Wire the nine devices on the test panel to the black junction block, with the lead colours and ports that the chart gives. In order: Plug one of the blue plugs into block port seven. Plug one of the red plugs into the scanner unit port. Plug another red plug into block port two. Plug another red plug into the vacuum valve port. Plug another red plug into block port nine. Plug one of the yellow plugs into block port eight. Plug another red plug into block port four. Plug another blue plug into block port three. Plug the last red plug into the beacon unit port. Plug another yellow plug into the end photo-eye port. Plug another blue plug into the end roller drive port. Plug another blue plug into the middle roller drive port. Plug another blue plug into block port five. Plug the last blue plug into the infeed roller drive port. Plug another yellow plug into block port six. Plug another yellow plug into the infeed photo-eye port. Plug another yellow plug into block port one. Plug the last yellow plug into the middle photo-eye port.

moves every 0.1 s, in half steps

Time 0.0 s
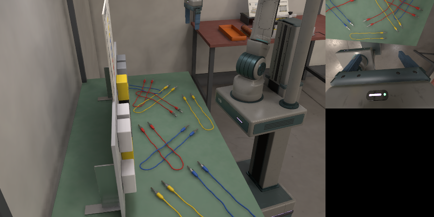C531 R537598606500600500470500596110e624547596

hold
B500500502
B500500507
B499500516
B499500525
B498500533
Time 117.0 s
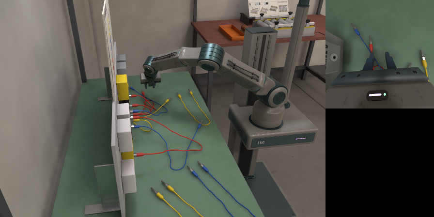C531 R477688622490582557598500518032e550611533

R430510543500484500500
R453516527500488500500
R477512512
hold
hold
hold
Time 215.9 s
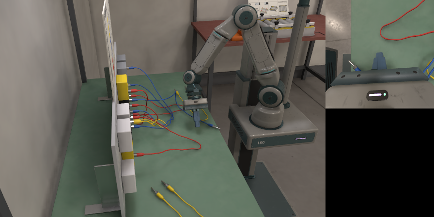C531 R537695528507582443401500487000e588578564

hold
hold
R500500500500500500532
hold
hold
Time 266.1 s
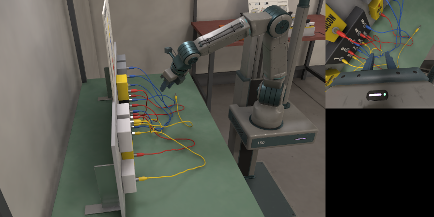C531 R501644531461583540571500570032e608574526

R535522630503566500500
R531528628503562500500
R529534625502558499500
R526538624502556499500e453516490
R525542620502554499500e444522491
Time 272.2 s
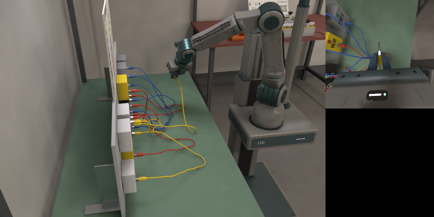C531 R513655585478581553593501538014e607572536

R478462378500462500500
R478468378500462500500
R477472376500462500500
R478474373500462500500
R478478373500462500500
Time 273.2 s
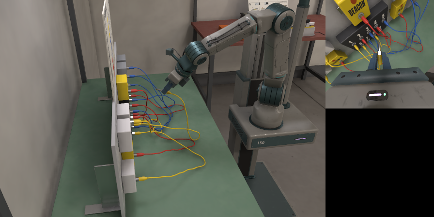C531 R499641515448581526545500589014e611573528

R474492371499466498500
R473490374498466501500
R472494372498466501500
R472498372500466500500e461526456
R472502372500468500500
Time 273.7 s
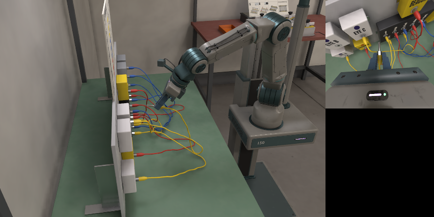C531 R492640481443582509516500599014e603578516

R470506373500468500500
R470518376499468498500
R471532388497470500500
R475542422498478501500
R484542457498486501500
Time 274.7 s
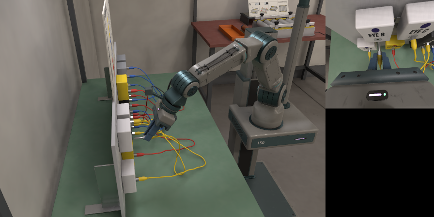C531 R483650449444582491486501599014e590590502

hold
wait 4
R499500498502500499500
R495498496502498496500
R488500494
R480500497500500497500
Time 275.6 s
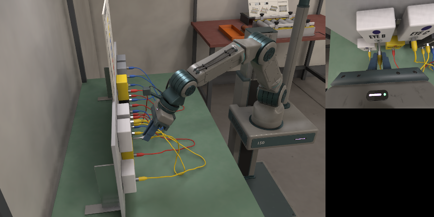C531 R481650449445583492485500599014e588592502

R476500495
R473500497
R470500497
R468500496
R464500499
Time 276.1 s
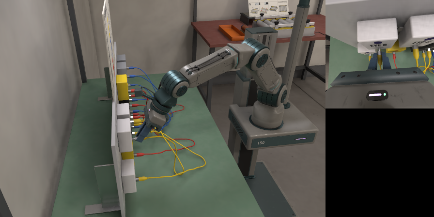C531 R476650448447584492485500599014e582597500

R463500497
R467500499
hold
R477500499
hold
R477500499
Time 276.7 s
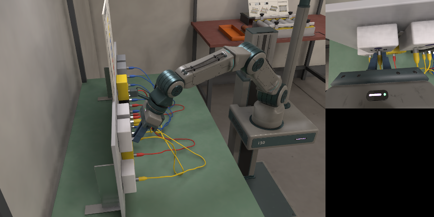C531 R474650447448585492485500599014e578600499

R484500502
R497500502
R504500505
R504500505
R504500505
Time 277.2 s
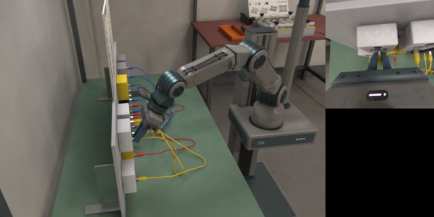C531 R474650447446583491485501599014e581597500

R504500505
hold
R501498502500500500500 B500500500
hold
hold
hold
R500500500500500500500
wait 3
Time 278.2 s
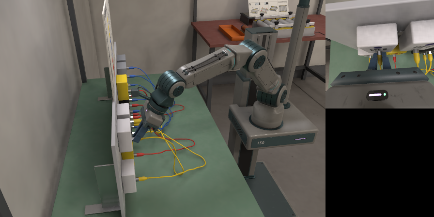C531 R474650447446584491485501599013e580598500

R500500500500500500518
hold
hold
hold
R505494504
R521478515503502498500
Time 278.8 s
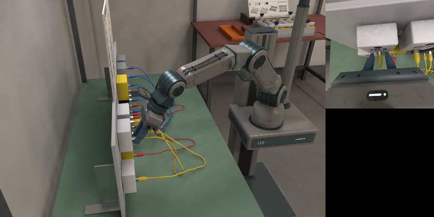C531 R474650448446584491485501599031e581597500

R539460534504506495500
R553452563503510490500
R561458592502512489500
R564478606502512486500
R568496608501512484540
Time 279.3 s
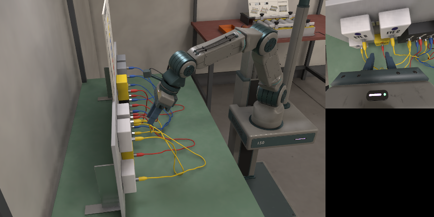C531 R486641462451587496492500600031e592584511

R570512607501510484540
R574518607502508486540
R577518603502508489540
R572514596501506492538
R559508578
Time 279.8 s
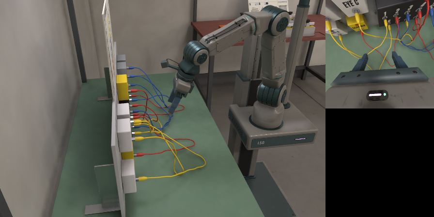C531 R507644492461592500500500600071e608573530

R540504555500502497500
R520502528
hold
hold
hold
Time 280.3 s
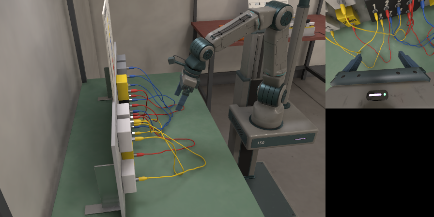C531 R512644500462593501501500600109e613571536

hold
hold
hold
hold
hold
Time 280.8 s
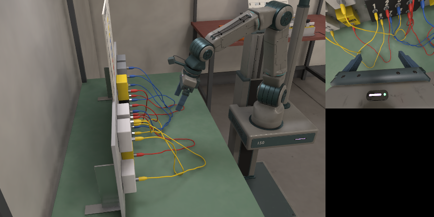C531 R512644500463593501501500600109e612571536

hold
hold
hold
hold
hold
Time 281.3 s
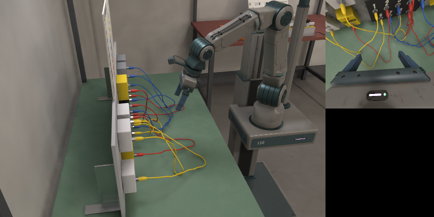C531 R512644500463593501501500600109e612571536

done
